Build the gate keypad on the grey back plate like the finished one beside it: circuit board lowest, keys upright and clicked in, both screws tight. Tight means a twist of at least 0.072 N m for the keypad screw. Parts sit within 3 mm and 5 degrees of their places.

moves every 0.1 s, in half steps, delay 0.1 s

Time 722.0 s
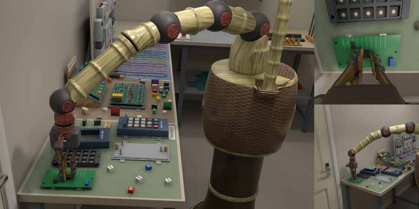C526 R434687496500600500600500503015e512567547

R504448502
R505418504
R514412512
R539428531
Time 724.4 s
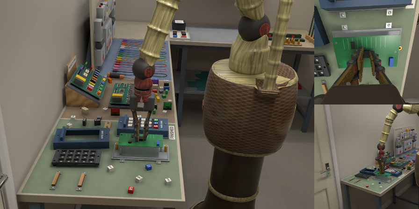C526 R495675545500600500600500499015e536512568

R505512504500498500500
R507516503
R507510503
R504502502
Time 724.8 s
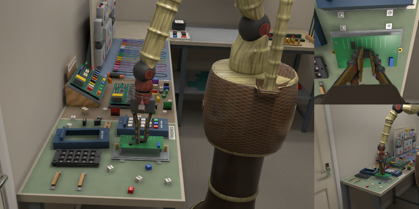C526 R495678545500600500600500500015e535513568

hold
hold
hold
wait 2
R502498499
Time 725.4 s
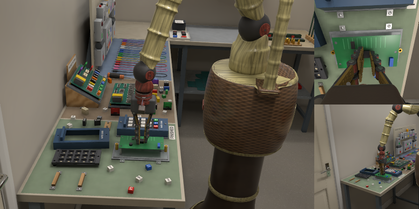C526 R495678545500600500600500500015e535514568

hold
hold
hold
R502504503
R501514504
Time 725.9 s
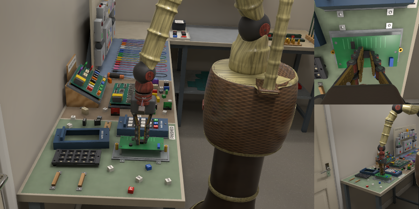C526 R495678545500600500600500500015e535514567

R500518503
R501516502
R503508500
hold
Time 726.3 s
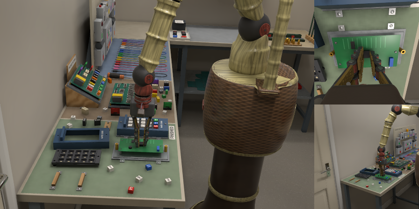C526 R495682545500600500600500500015e533517567

hold
R501506502
R502516503
R504520502
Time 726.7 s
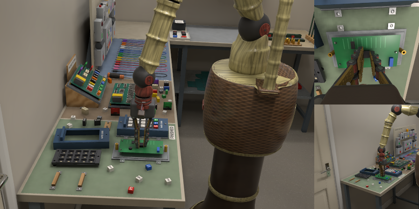C526 R495683545500600500600500500015e533518566

R503514500498502501512
hold
Re484506494
R502498503500500500500
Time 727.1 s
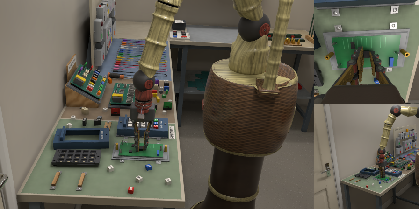C526 R495686545500600500600500499015e531520566

hold
hold
R503496500
hold
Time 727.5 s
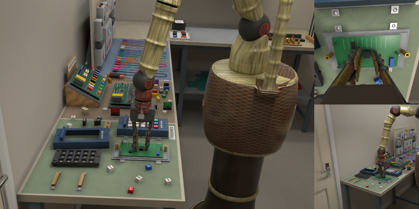C526 R495687545500600500600500499027e530520565

hold
hold
R502474503
R498452501500496500540
R475436493500480500540
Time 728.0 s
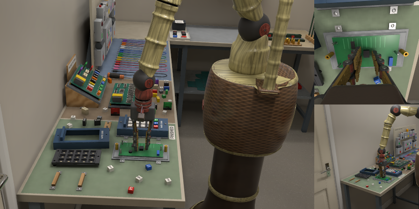C526 R495684545500600500600500499027e531519566

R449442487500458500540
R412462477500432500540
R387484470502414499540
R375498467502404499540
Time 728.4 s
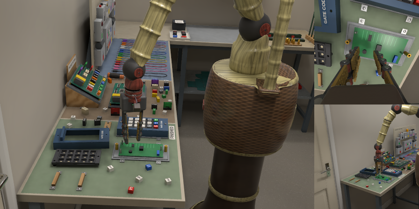C526 R483675542500600500595500533040e532515568

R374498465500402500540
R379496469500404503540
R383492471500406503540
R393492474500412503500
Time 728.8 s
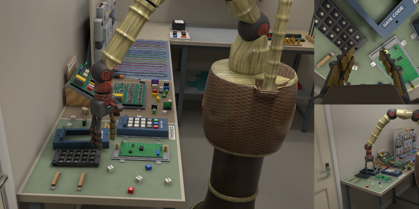C526 R457675534501600500554499584067e521526566

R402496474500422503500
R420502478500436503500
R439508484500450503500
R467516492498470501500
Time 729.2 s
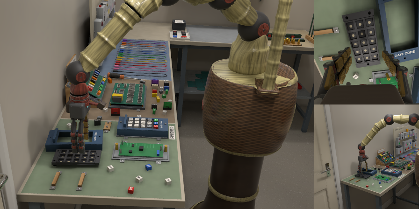C526 R439676529501600501506499600086e513538564

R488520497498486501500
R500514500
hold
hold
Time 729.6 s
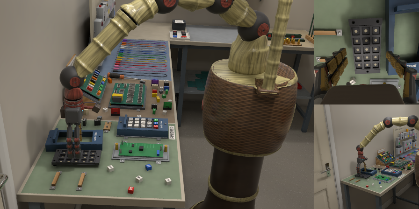C526 R435680528501600500496500600102e511545563

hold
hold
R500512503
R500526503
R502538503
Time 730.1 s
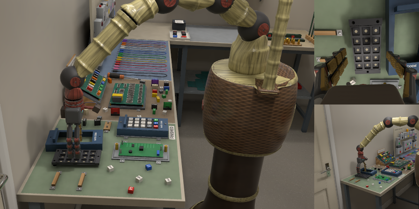C526 R435680528500600500496500600102e511546563

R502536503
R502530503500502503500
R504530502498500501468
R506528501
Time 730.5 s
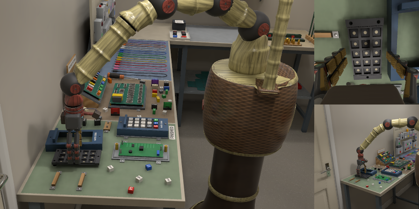C526 R435686528500600501497499600104e509551562

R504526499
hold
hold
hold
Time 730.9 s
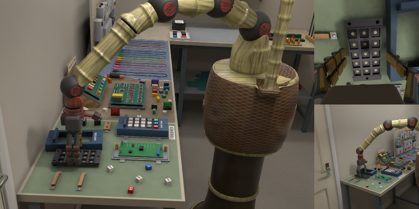C526 R435687528500600505498495600103e509553561

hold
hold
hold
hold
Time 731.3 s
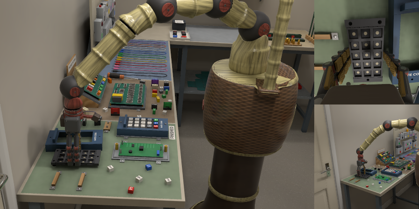C526 R434688527500600500497500600084e509553562

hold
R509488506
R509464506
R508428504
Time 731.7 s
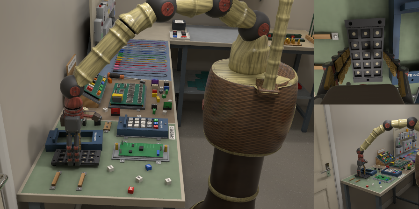C526 R435688528500600500497500600083e509552563

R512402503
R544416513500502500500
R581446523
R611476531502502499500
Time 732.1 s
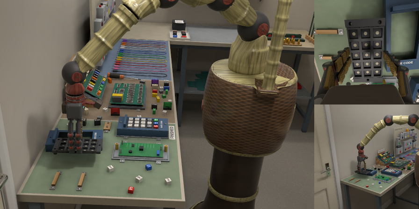C526 R438674529499600500497500600083e513538564

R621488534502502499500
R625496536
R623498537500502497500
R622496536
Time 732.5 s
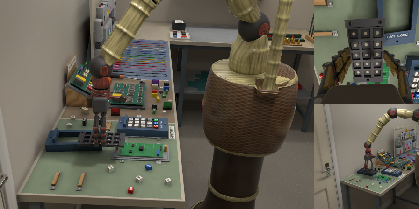C526 R460671535499600500498500600083e524523567

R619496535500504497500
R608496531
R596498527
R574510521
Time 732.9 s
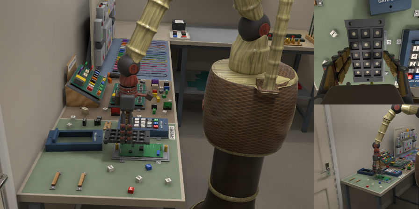C526 R484671542499600500500500600083e533513569

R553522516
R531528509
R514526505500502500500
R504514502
